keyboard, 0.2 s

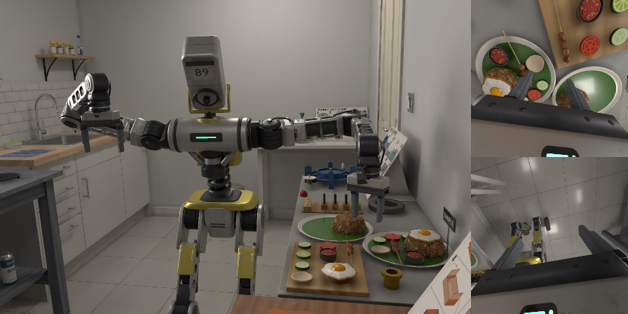R -435 209 1296, 0 100 0, -98 0 20, 110. L 375 418 1150, 0 100 0, -73 0 68, 64. Base. Camera 534, -1 19 98, 100 4 0

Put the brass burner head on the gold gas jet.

R> s1 B 9 0 -3.6
